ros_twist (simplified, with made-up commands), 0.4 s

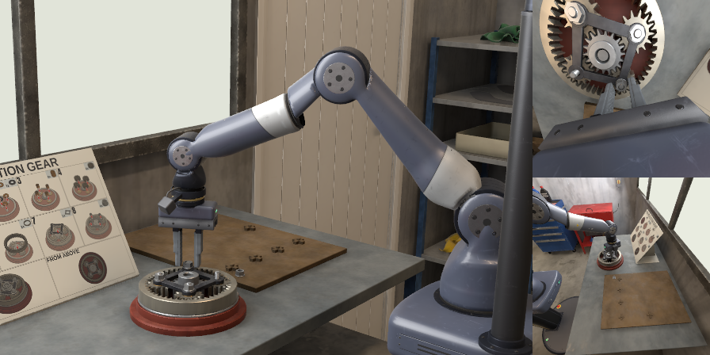R 573 252 88, 0 0 -100, 85 52 0, 27. Base. Camera -532 1414 673, 60 -76 -25, -78 -62 2

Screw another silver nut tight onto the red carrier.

twist: {linear: {x: -0.001, y: 0.000, z: 0.000}, angular: {x: -0.01, y: 0.03, z: 1.41}}
gripper: {position: 0.001}
cmd_vel: {linear: {x: 0.000, y: 0.000}, angular: {z: 0.000}}
